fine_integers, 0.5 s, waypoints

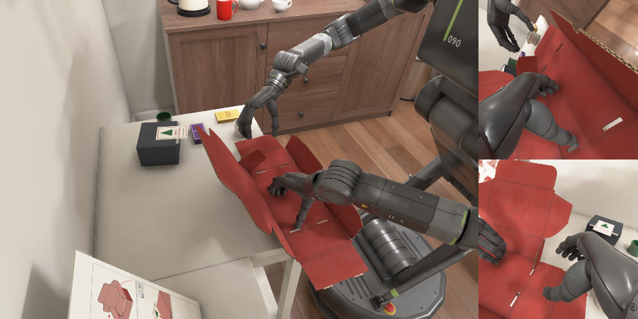R 473 -173 865, 11 55 -83, 98 10 20, 67, tips 15 6 124, 21 88 126, 4 88 126, -13 88 122, -27 90 109. L 470 49 796, 27 -2 -96, -3 100 -3, 90, tips 15 6 124, 21 -100 125, 4 -98 125, -12 -99 121, -27 -98 106. Base. Camera 735 518 1444, -20 -71 -68, -96 27 0
47294,-17295,86480,-17922,-21013,-7357,6681,1473,589,12434,2092,8765,12581,372,8775,12552,-1258,8824,12186,-2750,9008,10892,46954,4857,79565,-494,28682,-334,9017,1479,620,12446,2096,-9964,12469,417,-9830,12545,-1222,-9932,12146,-2744,-9767,10579,0,0,0

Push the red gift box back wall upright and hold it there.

49305,-15851,84462,-18099,-19249,-7532,8248,1470,-163,12439,2097,9527,12587,367,9525,12556,-1263,9578,12193,-2744,9750,10602,46523,5113,78273,-333,28816,124,7555,1598,-110,12601,2496,-8765,12668,418,-9809,12544,-1225,-9915,12148,-2782,-9886,10474,15,59,-1
